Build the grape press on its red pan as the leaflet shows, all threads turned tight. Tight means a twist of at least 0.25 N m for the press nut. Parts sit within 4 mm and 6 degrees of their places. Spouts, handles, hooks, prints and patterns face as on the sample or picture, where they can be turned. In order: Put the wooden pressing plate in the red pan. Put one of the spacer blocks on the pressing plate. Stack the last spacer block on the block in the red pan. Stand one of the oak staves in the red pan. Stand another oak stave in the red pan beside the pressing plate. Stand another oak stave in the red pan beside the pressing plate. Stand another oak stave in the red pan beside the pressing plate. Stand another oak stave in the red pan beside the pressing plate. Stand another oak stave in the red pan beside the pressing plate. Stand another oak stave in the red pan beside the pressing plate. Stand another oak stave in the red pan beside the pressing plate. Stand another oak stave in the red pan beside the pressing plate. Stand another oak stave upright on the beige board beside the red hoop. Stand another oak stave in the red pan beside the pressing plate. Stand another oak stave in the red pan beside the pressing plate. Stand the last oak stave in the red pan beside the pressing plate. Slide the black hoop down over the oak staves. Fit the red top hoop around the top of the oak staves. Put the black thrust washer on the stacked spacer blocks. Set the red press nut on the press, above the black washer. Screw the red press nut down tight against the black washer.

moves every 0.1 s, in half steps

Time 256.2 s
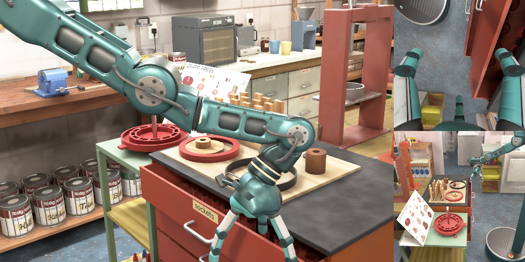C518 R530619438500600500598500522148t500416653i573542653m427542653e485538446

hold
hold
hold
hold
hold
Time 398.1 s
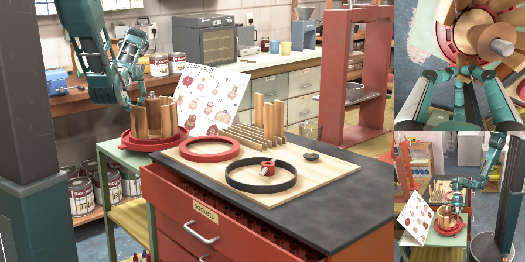C518 R448593619502600497559496420008t500489651i511507652m488507652e444560547

R500502500i480494489m519494489
Ri480494489m519494489
Ri481494489m519494490
Rt500505498i484495492m515495492
R500500500t500502499i494498497m506498497
R500502500t500499500i501500500m499500500
Rt500499500
Rt500498500i501501500m499501500
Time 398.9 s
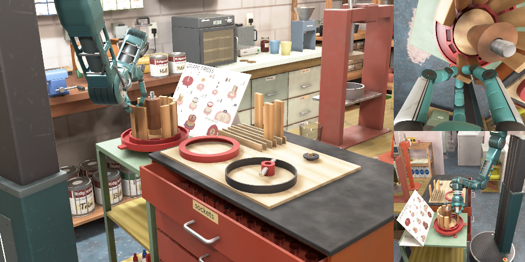C518 R448594619502600497559496420012t500487652i513508652m486508652e444560547

Rt500498500i502501500m498501500
R500498500t500494500i504502500m496502500
R500482500t500491501i507504500m493504500
R503462500i505503500m495503500
R517446492500494500500m498501500
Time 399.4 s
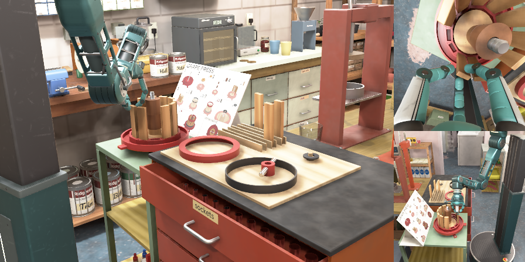C518 R448591619502600497559496420025t500480652i518510652m481511652e444559548

R538440482501490499500t500498500
R565454471501488499500
R590478459501488499500
R601490454501488499500
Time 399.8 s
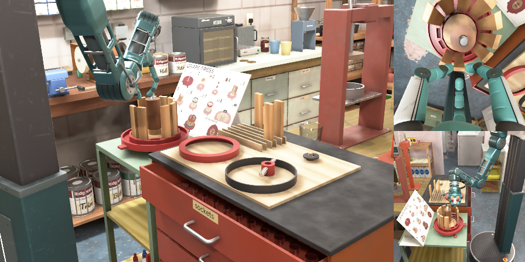C518 R461580613503600499566497425029t500477653i520511652m481511652e451558549

R603492455503488497500
R604492465507490493500
R605492472512490489500
R606490480515490484500
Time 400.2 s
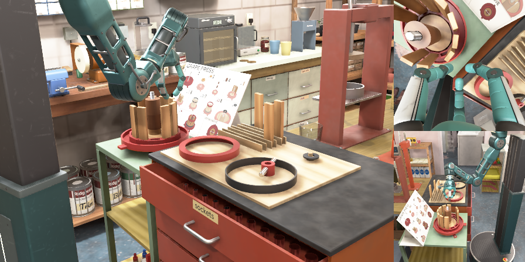C518 R484579605507600505572499430029t500477653i520511652m481511652e460557545

R607490484515490481500
R608492485512490481500
R608492488509490481500
R610490490505490482500
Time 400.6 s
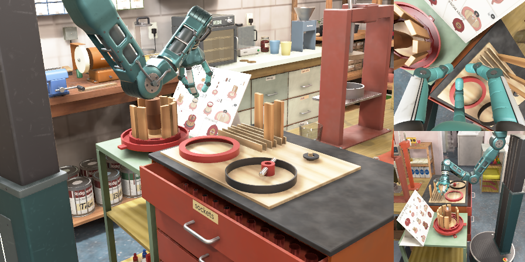C518 R507577602520597516576495436029t500477653i520511652m481511652e469555543

R610492490502490485500
R610494490501490489500
R610494490498490491500
R610494487492490497500
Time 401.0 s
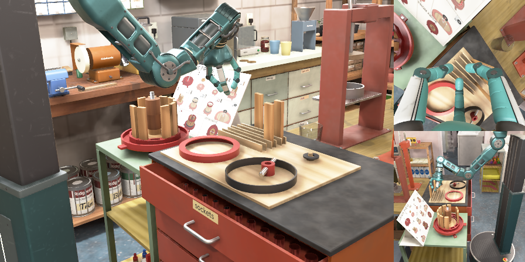C518 R531575600526595518580489442029t500477653i520511652m481511652e482547545

R604494484488490505500
R577496481484490515500
R545498478482492522500
R529498479485494522500
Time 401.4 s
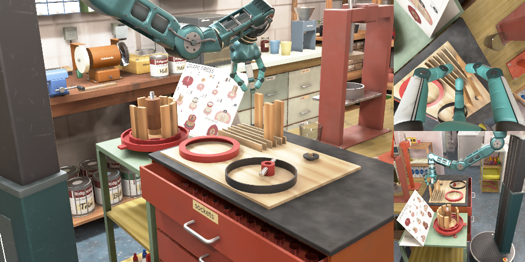C518 R548575596516598509585491449029t500477653i520511652m481511652e498528549

R526496484489496518500
R516496491
R504500496497498503500
R499502499
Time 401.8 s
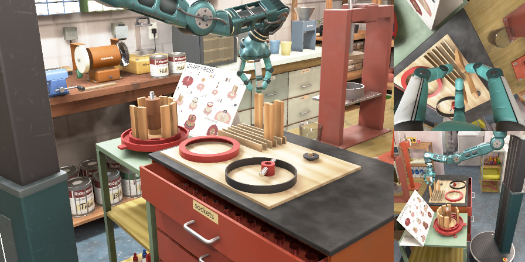C518 R552574593508600505587495451029t500477653i520511652m481511652e505516550

R499500501500500500500
R500502500
R500514500
R500528500
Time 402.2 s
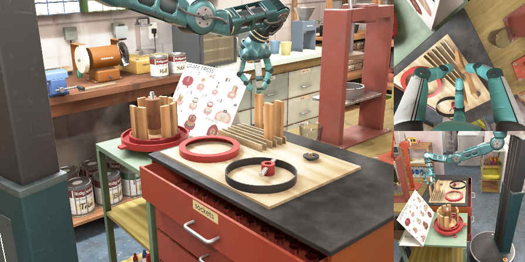C518 R552575594508600504587495451029t500477653i520511652m481511652e505515550

R499534499
R500532500
R500522500
hold
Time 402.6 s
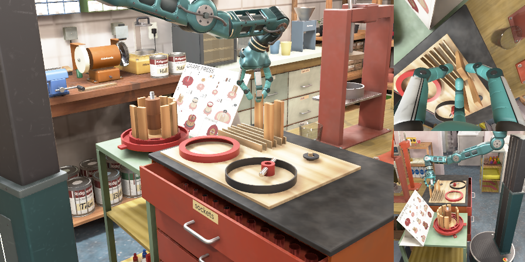C518 R552581593508600504587496451029t500477653i520511652m481511652e506514550

hold
hold
Rt500502500i498499500m501499501
Rt500505500i496497500m503498501
Rt500505500m504498500
